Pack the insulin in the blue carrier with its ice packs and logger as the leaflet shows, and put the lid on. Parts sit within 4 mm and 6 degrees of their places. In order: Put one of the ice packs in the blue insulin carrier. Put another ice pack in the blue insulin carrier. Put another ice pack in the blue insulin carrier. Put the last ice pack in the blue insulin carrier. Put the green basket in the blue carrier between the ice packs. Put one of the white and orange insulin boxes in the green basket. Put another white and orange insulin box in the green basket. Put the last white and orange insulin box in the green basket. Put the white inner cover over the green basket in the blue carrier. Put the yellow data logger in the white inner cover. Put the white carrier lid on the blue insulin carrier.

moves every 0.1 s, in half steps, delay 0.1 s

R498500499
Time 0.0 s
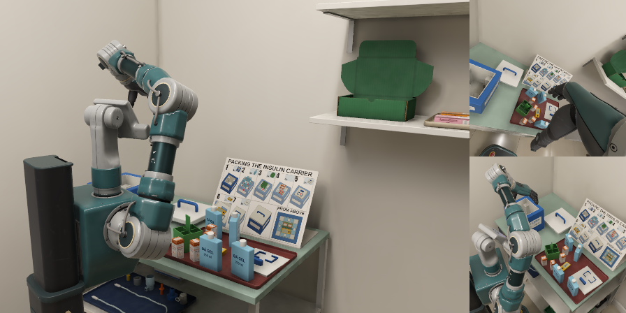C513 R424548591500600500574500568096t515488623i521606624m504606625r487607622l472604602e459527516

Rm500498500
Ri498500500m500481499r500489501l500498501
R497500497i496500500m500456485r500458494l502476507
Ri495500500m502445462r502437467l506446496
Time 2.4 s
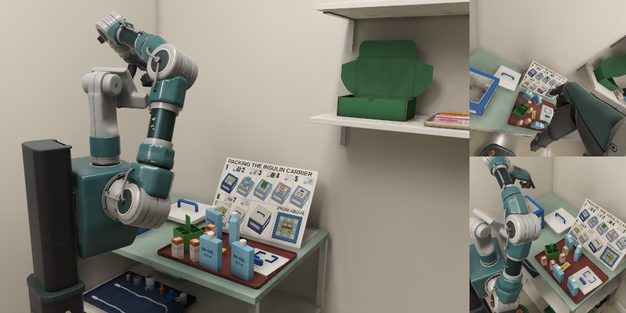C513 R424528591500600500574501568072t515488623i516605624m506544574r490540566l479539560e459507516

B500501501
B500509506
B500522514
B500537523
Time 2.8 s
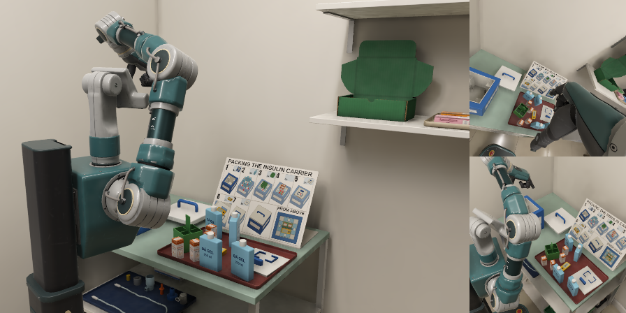C513 R423528592499600500573500568072t515488623i516605624m506544574r490540566l479539560e459507517

B500547529
B499551531
B499548529
B499539524
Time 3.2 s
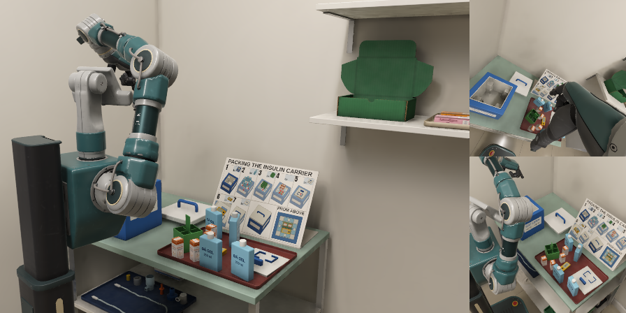C513 R401529609500600499567501574072t515488623i516605624m506544574r490540566l479539560e445507534

B500526517
B500511508
B501509506
B503518512
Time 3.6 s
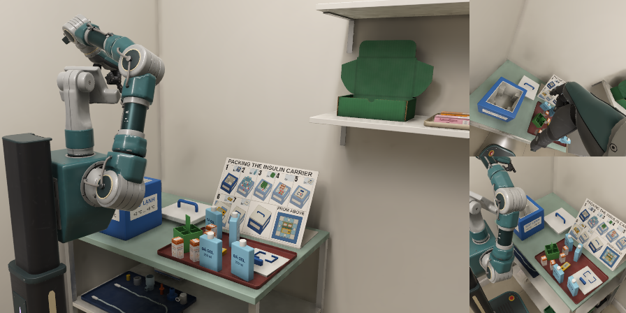C513 R390529615500600500564500577072t515488623i516605624m506544574r490540566l479539560e436507544

B505534521
B506546528
B506552531
B505550530
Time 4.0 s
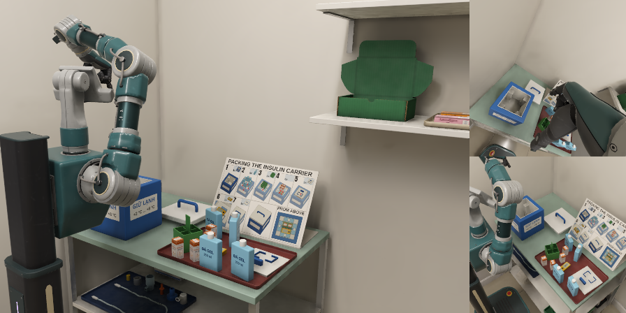C513 R375529625500600500559501581072t515488623i516605624m506544574r490540566l479539560e426507556

B505541525
B503527517
B502512508
hold
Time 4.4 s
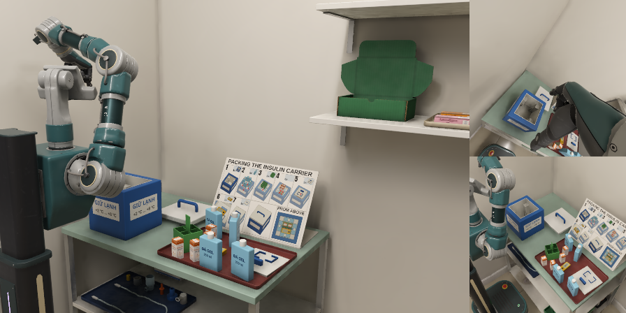C513 R356529636500600499553500585072t515488623i516605624m506544574r490540566l479539560e412507571

hold
hold
hold
hold
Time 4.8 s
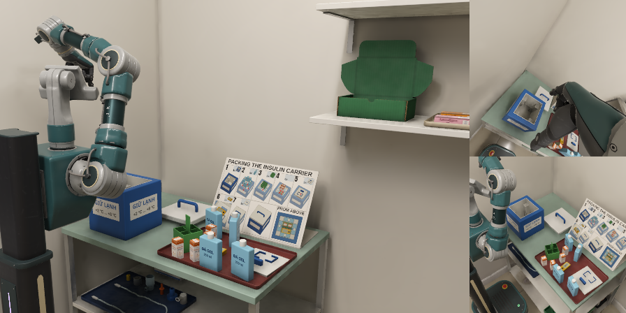C513 R358528635500600500554500584072t515488623i516605624m506544574r490540566l479539560e411507571

hold
hold
hold
R512510496499498497500t500505501i500496501e513496487
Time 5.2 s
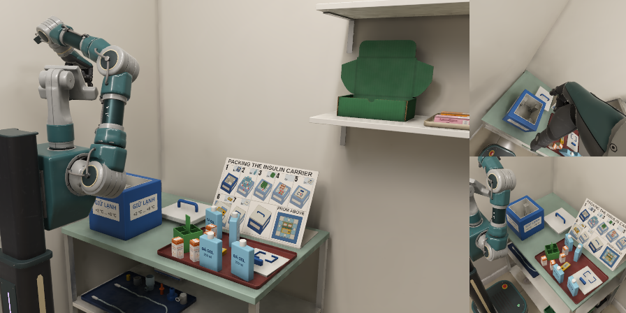C513 R358528635500600500554500584072t515488623i516605624m506544574r490540566l479539560e411507572

R531522496t500510501i500490501e527492477
R555538493497496495500t500512501i500489501e556500485
R571550490496494492500t500513500i500487500e575510496
R582558489495492490500t500512500i500487500e583514496
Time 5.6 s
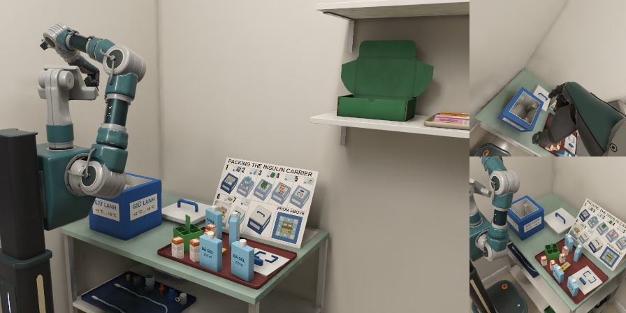C513 R364533635502600499552500585058t515497624i516596625m506544574r490540566l479539560e417506569

R585562491495494490500t500513500i500487500e583518490
R586564489495494490500t500507500i500494500e582520487
R586564489493492489500t501520498i501482498m500500498r500501498l500500498e579524484
R586562489493492489500t500503500i500497500m501500500r500501500l500500499
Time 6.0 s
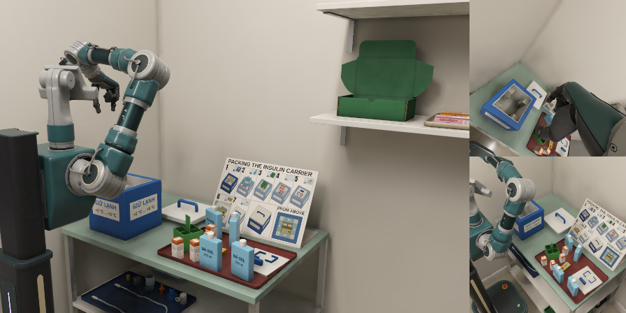C513 R384547632510599495547500588035t515512624i516581625m506544574r490540566l479539560e435510567

R585564491495492490500t500509499i500490499m500500499r500500499
R585564491495494490500t499494501i499506501m500500501r500500501l500500501
R585564491496494488500
R585562491496492488500e564536473
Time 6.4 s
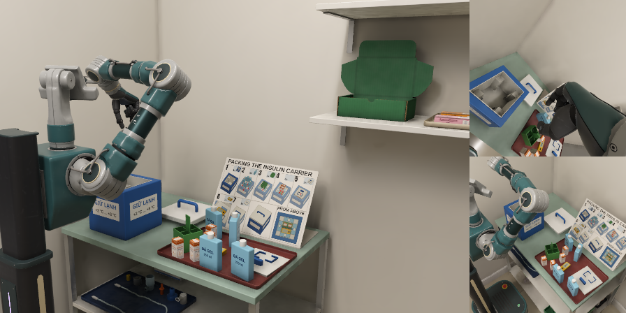C513 R404561630517598491542501591025t515519624i515574625m506544574r490540566l479539559e451516563

R585562491496492488500
R586564489496492488500i500501500
R585564491496492488500
R585564491495494490500
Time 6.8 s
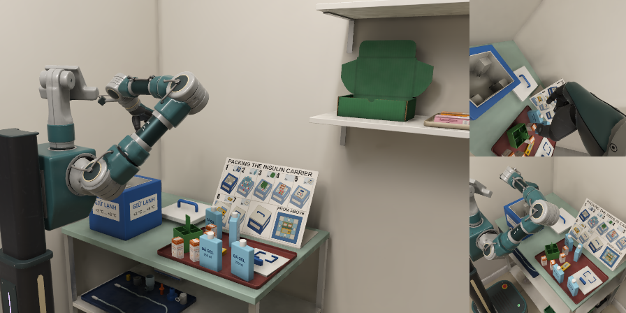C513 R423574628525596490537500593031t515515625i515578625m506544574r490541566l479539560e464525557

R583564490497494491500e553550463
R584564488497492489500e548550457
R586562489497492489500e544554456
R586564489496492488500
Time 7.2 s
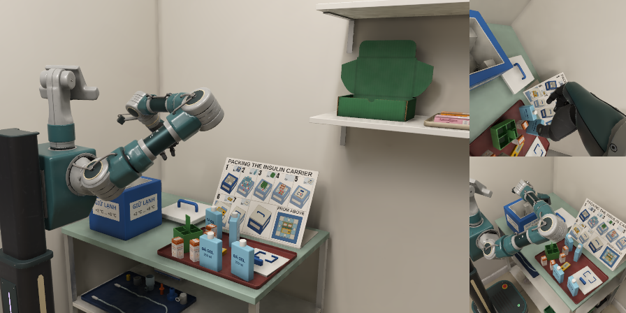C513 R441588626533594489532500595031t515515625i515578625m506544574r490541566l479539560e475535550

R585564491497492489500
R585564491498494487500
R586564489498494487500
R586564489497492489500e523556449
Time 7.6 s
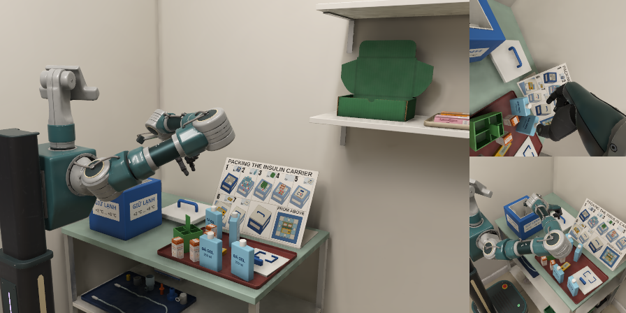C513 R460601624541590488527500596031t515515625i515578625m506544574r490541566l479539560e483548541

R586562489497492489500
R586562489497492489500
R585564491497494489500
R582562489497494489500
